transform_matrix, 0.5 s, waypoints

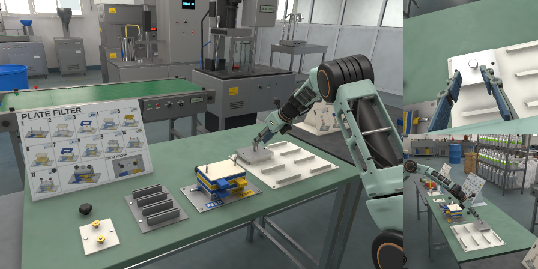R 698 -313 103, 61 -5 -79, -3 -100 3, 46. Base. Camera -54 510 577, 76 -52 -39, -56 -83 2
matrix: 0.791 -0.035 0.611 0.698 -0.007 -0.999 -0.048 -0.313 0.612 0.033 -0.790 0.103; gripper: 0.046
base: 0.000 0.000 0.000

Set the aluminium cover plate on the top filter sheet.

matrix: 0.802 -0.083 0.591 0.704 -0.069 -0.997 -0.047 -0.322 0.593 -0.002 -0.805 0.101
